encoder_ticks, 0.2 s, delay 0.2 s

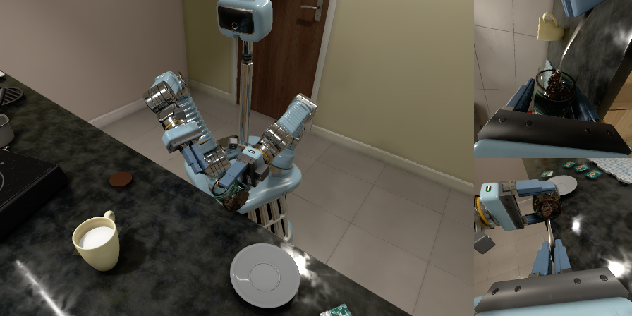R joints 10 -27 -8 95 7 61 142, 377 -407 82, 78 13 -61, 17 -99 0, 12. L joints -48 48 11 54 12 20 57, 500 -388 83, 37 -91 -21, -5 20 -98, 70. Torso joints 242. Camera 964 -657 611, -67 42 -62, 52 86 2
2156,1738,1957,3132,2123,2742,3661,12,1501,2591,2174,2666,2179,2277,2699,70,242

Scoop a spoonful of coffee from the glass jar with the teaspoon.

2154,1683,1933,3151,2116,2784,3644,0,1502,2591,2174,2666,2179,2277,2698,61,242
